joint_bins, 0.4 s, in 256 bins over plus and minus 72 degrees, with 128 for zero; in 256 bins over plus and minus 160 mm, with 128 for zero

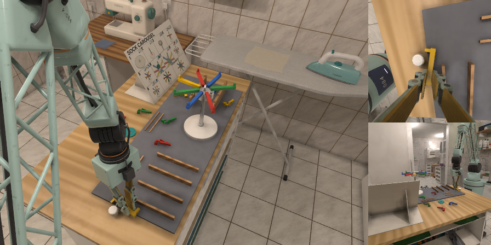R joints -7 25 143 -13 25 -45, 425 16 881, -18 -12 -98, 90 -43 -12, 14. Torso joints 60. Base. Camera 70 -247 1726, 68 15 -72, 24 -97 3

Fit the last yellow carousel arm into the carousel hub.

128 125 127 130 132 126 0 128 128 128 128
